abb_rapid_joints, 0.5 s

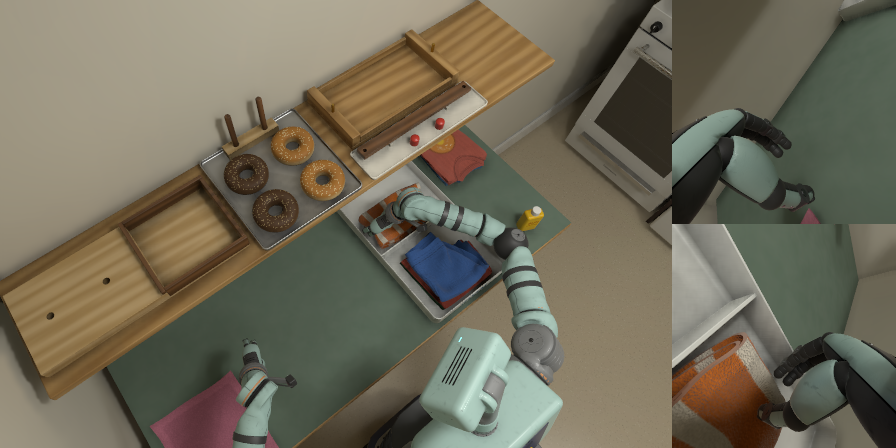R joints 75 57 -47 80 105 -76 -35, 665 -222 55, 37 -22 -90, 16 97 -17, 31, tips 12 17 105, 18 60 105, 3 61 105. L joints 54 91 -22 120 100 -76 54, 531 301 166, 9 -2 -100, -96 27 -9, 44, tips 13 -11 105, 18 -68 105, 3 -68 105. Torso joints 145. Base. Camera 187 306 1473, 36 -27 -89, -62 -79 -1
T_ROB_R: MoveAbsJ [75.2,57.3,-47.1,80.4,105.4,-75.7,-34.7], vmax, fine, tool0;
T_ROB_R: g_MoveTo 31.0;
T_ROB_R: Set_thumb [12.2,16.9,104.5];
T_ROB_R: Set_index [17.7,59.9,105.4];
T_ROB_R: Set_middle [3.3,61.1,105.0];
T_ROB_L: MoveAbsJ [53.6,91.3,-21.8,119.8,99.6,-75.8,54.3], vmax, fine, tool0;
T_ROB_L: g_MoveTo 44.0;
T_ROB_L: Set_thumb [12.6,-11.2,104.6];
T_ROB_L: Set_index [17.7,-67.7,105.5];
T_ROB_L: Set_middle [3.4,-67.8,105.2];
Set_torso [145.1];
Set_base [0.0,0.0,0.0];

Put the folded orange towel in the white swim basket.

T_ROB_R: MoveAbsJ [85.0,58.9,-50.7,76.5,110.8,-89.7,-28.4], vmax, fine, tool0;
T_ROB_R: g_MoveTo 44.7;
T_ROB_R: Set_thumb [12.7,10.6,104.5];
T_ROB_R: Set_index [17.8,67.7,105.4];
T_ROB_R: Set_middle [3.3,67.9,104.9];
T_ROB_L: g_MoveTo 44.3;
T_ROB_L: Set_thumb [12.8,-10.9,104.6];
T_ROB_L: Set_index [17.6,-67.0,105.5];
T_ROB_L: Set_middle [3.4,-67.9,105.1];
Set_base [-0.1,0.0,0.0];
